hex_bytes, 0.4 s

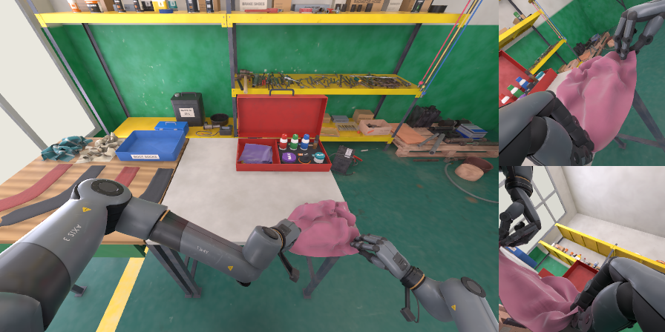R 361 621 288, -48 59 65, -35 -80 48, 0, tips 16 37 124, 24 51 125, 6 49 124, -13 40 65. L 128 605 284, 8 99 10, -65 13 -74, 0, tips 15 -37 122, 23 -45 123, 6 -44 123, -14 -43 57. Base. Head 0 42. Camera 1460, 0 67 74, 100 0 0

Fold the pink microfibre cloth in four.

7FA7D6803800800800FFF8188767A47F37BE7D98007C67D17FF8017E1800800800800800800FFF800800800800800800800800800800800800800800800800800
